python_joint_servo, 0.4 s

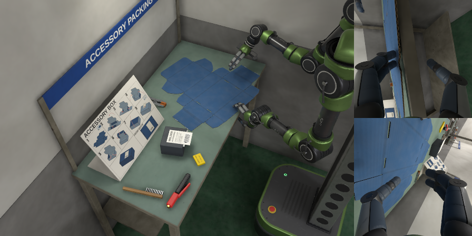R joints 20 14 83 24 -81 -107, 607 -231 929, 28 83 -47, -26 54 80, 51, tips 0 -35 145, 12 34 147, -12 34 147. L joints -33 -8 85 0 -52 0, 484 -40 795, 76 -49 -43, -36 23 -90, 62, tips 0 38 145, 12 -41 147, -12 -41 147. Torso joints 702. Base. Camera 114 1199 2259, 34 -55 -76, -88 -47 -5
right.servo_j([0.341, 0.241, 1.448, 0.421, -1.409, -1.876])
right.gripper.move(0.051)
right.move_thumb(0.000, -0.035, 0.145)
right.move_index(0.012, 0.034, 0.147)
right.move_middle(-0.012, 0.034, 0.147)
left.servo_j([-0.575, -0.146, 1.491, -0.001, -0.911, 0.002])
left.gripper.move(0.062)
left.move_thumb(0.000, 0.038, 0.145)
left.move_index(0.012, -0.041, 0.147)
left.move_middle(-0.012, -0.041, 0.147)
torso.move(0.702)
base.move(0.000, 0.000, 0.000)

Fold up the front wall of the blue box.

right.servo_j([0.341, 0.244, 1.445, 0.421, -1.409, -1.875])
right.gripper.move(0.052)
right.move_thumb(0.000, -0.036, 0.146)
left.servo_j([-0.630, -0.219, 1.582, -0.028, -0.946, 0.064])
left.gripper.move(0.046)
left.move_thumb(0.000, 0.038, 0.146)
left.move_index(0.012, -0.025, 0.145)
left.move_middle(-0.012, -0.025, 0.145)
